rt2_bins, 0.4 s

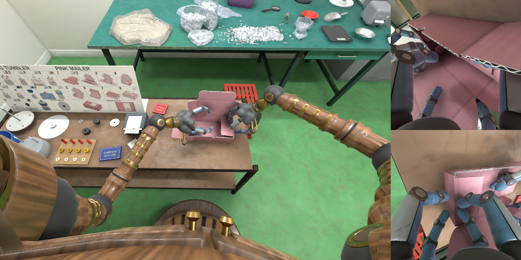R 632 -129 71, -2 42 -91, 66 68 30, 32, tips 0 -34 178, 18 1 170, 1 18 170, -35 1 179. L 643 37 68, 47 -74 -48, -41 30 -86, 104, tips 0 60 178, 63 0 178, 0 -63 179, -64 0 179. Base. Camera 99 8 858, 52 7 -85, 14 -99 0

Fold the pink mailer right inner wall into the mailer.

0 128 128 127 125 127 129 177 128 128 128 139 127 131 128 126 128 131 128 127 128 128 128 128 128 128 80 128 128 128 128 128 128 128 128 128 128 128 128 128 128 128
